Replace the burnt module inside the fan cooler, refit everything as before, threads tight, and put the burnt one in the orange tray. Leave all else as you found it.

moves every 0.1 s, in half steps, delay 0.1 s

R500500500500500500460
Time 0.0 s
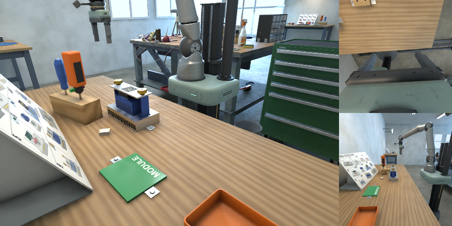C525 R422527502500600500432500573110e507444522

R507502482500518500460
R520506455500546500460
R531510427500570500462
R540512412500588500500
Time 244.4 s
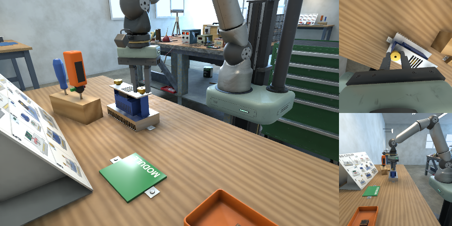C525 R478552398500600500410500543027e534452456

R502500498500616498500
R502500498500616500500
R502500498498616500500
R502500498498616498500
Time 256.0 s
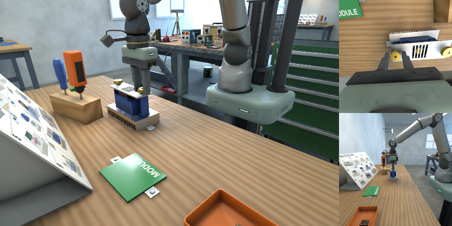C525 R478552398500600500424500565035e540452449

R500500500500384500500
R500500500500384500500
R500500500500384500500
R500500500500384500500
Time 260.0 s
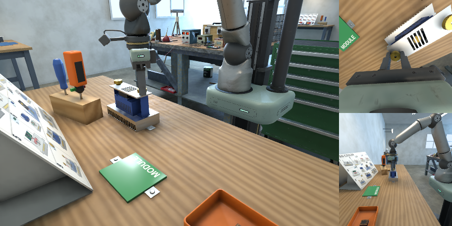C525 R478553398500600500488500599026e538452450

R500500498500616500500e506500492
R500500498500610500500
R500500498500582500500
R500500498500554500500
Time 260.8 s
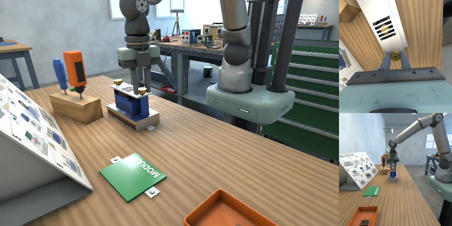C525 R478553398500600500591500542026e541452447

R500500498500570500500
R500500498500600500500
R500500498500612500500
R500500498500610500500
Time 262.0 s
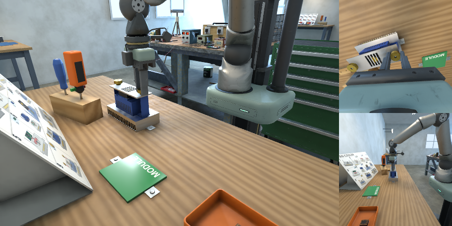C525 R478553398500600499549499413026e552455432

hold
R500500500500450500510
R500500500500400500509
R500500500500382500500
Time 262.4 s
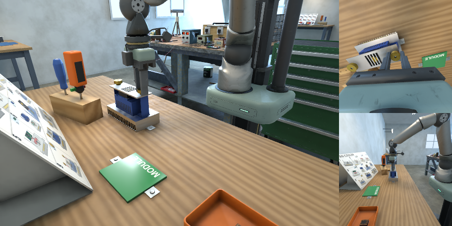C525 R478553398500600500568499427036e551455434

R500500500500382500500
R500500500500384500500
R500500500498384500500
R500500500498384500500
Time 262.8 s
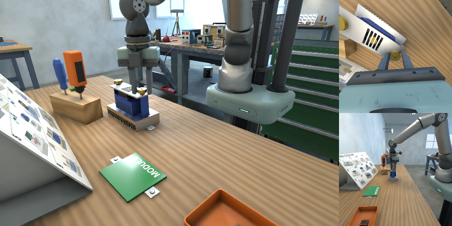C525 R478553398500600500600500497035e548453438

R500500500500384500500
R500500500500384500500
R500500500500384500500
R500500500500384500500
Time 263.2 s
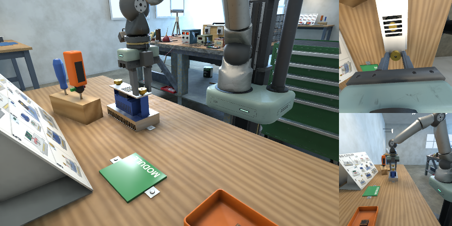C525 R478553398500600500565500576035e545452442

R500500500500384500500
R500500500500384500500
R500500500500384500500
R500500500500384500500
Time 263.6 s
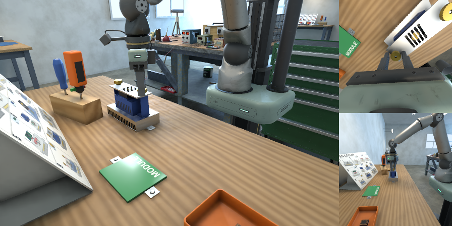C525 R478553398500600500481500598035e542452446

R500500500500384500500
R500500500500384500500
R500500500500384500500
R500500500500382500500
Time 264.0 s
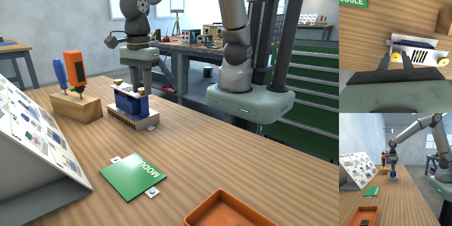C525 R478553398500600500412500547035e539452449

R500500500500382500500
R500500502500384500500
R500500500500384500500
R500500500500384500500
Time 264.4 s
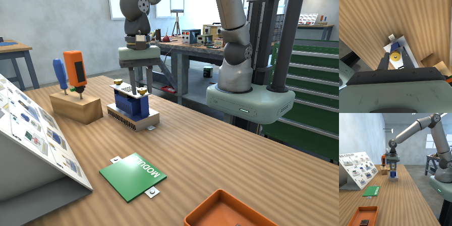C525 R478553398500600500408500460035e536451453

R500500500500384500500
R500500500500384500500e492502510
R500500500500384500500
R502500498500384500500
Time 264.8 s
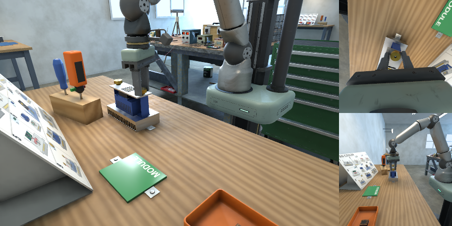C525 R478553398500600500485500401035e533452456

R500500500500390500500
R500500500500416500500
R500500500500444500500
R500502500500458500500
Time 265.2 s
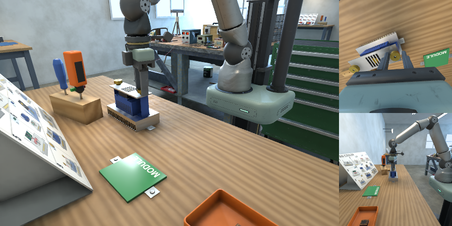C525 R478553398500600500550500414035e531452458

R500502500500460498500e475508523
R500502502500458498500e446518550
R498500502498468500500e443520556
R498498500498484500500
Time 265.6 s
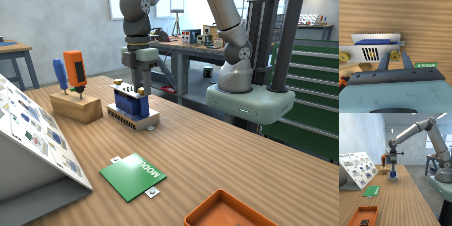C525 R478553398501600501576500435035e525454464

R502498498500496500500
hold
hold
R500500500500500500465
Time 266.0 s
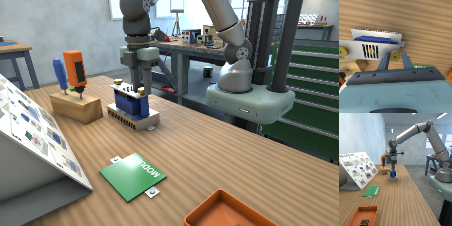C525 R478553398500600500580500440035e521456468

hold
hold
hold
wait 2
R500500500500548500500
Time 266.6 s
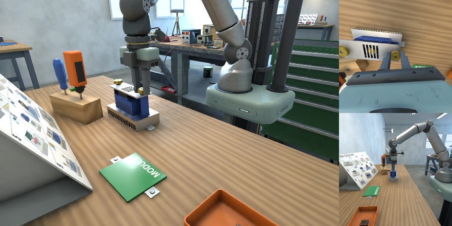C525 R478553398500600500580500440026e521456468

R500500500500594500500
R500500500500606500500
R502500500500608500500
R502500498500608500500
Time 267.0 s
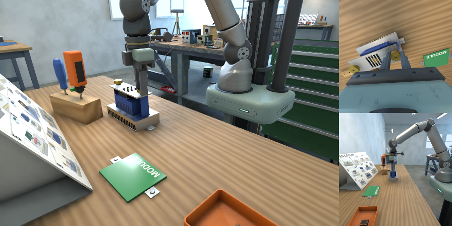C525 R478553398500600500536500407026e525454465

R502500498500608500500
R500500498500608500500
R500500500500604500500
R500500498500578500500
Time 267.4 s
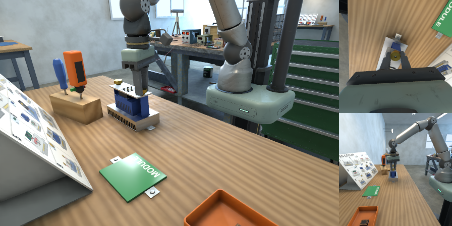C525 R478553398500600500446500416026e530453460

R500500498500550500500
R500500498500538500500
R500500498500536500500
R500500498500536500500
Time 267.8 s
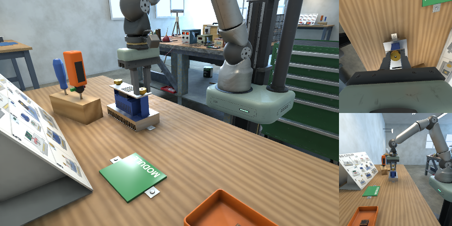C525 R478553398500600500419500441026e531452458

R500500498500540500500
R500500498500566500500
R500500498500594500500
R500500498500606500500
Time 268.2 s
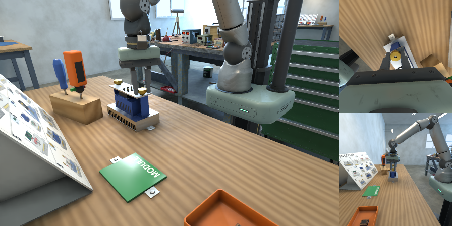C525 R478553398500600500403500475026e532452457

R500500498500608500500
R500502498500608500500
R500502498500608500500
R500502498500608500500
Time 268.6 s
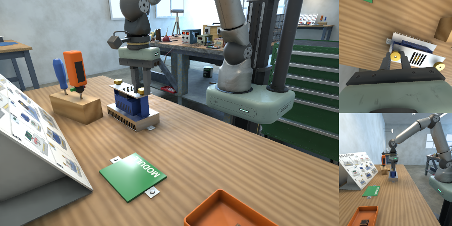C525 R478553398500600500416500554026e535452454

R500502498500610500500
R500502498500610500500
R500502498500608500500
R500502498500608500500
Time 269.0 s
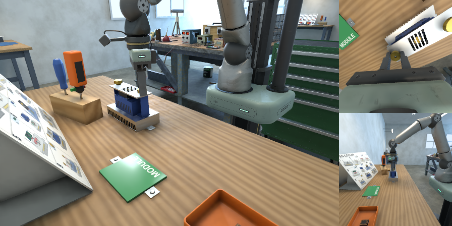C525 R478553398500600500494500600026e538452450

R500502498500608500500
R500502500500608500500e506502492
R500502500500608500500
R500502500500608500500
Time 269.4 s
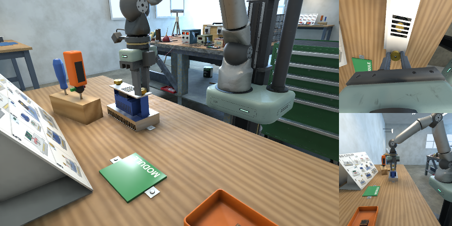C525 R478553398500600500563500578026e540452448

R500502500500610500500
R500502500500610500500
R500502500500610500500
R500502500500610500500
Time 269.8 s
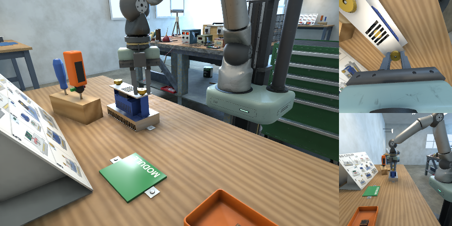C525 R478553398500600500600500506026e543452445

R500502500500602500500
R500502500500570500500
R502502500500534500500
R502502500500518500500
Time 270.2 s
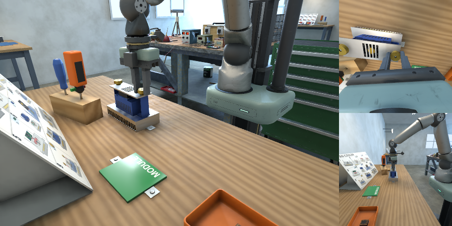C525 R478553398500600500580500441026e545453442

R500502500500514500500
R500502498500512500500
R500502498500514500500
R500500500500514500500
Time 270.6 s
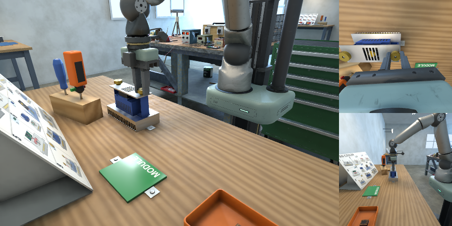C525 R478553398500600500573500432025e545453441

R500500500500516500500
R500500500500498500500
hold
hold
